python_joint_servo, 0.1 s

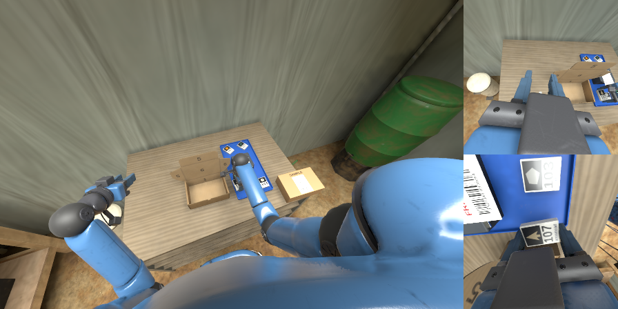R joints -4 10 89 2 -100 88, 494 -182 875, -1 3 -100, -100 -10 1, 69. L joints 21 -1 145 25 -94 -17, 490 271 1182, 81 -14 -58, -17 -98 0, 36. Torso joints 771. Base. Head -17 52. Camera 102 -22 1690, 59 -18 -79, -29 -96 0
right.servo_j([-0.067, 0.171, 1.560, 0.026, -1.740, 1.543])
right.gripper.move(0.069)
left.servo_j([0.364, -0.010, 2.537, 0.435, -1.637, -0.301])
left.gripper.move(0.036)
torso.move(0.771)
base.move(0.000, 0.000, 0.000)
head.move(-0.298, 0.907)

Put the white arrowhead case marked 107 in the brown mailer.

right.servo_j([-0.129, 0.220, 1.581, 0.111, -1.815, 1.693])
right.gripper.move(0.066)
left.servo_j([0.364, -0.009, 2.536, 0.435, -1.637, -0.301])
